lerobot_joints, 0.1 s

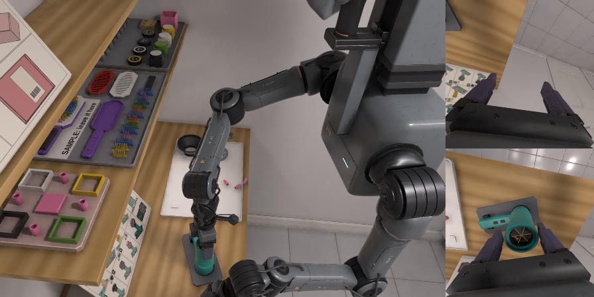R joints 73 2 -100 72 -75 -13 151, 454 33 140, 0 0 -100, -15 99 0, 72. L joints -5 0 5 120 8 -86 -12, 478 301 204, 47 6 -88, -2 100 6, 94. Torso joints 723. Base. Camera 514 698 1175, -11 -73 -67, -99 12 4
{"right_j1.pos": 73.3, "right_j2.pos": 1.6, "right_j3.pos": -99.7, "right_j4.pos": 72.0, "right_j5.pos": -75.3, "right_j6.pos": -12.9, "right_j7.pos": 151.5, "right_grip.pos": 76, "left_j1.pos": -5.1, "left_j2.pos": 0.3, "left_j3.pos": 4.9, "left_j4.pos": 119.6, "left_j5.pos": 7.7, "left_j6.pos": -85.9, "left_j7.pos": -12.4, "left_grip.pos": 100, "t1.pos": 723.2, "forward.pos": 0.0, "left.pos": 0.0, "turn_left.pos": 0.0}

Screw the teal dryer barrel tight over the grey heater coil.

{"right_j1.pos": 75.5, "right_j2.pos": 1.2, "right_j3.pos": -103.1, "right_j4.pos": 72.9, "right_j5.pos": -73.1, "right_j6.pos": -10.1, "right_j7.pos": 134.4, "right_grip.pos": 76, "left_j1.pos": -5.1, "left_j2.pos": 0.3, "left_j3.pos": 4.9, "left_j4.pos": 119.7, "left_j5.pos": 7.7, "left_j6.pos": -86.0, "left_j7.pos": -12.4, "left_grip.pos": 100, "t1.pos": 722.8, "forward.pos": 0.0, "left.pos": -0.1, "turn_left.pos": 0.0}
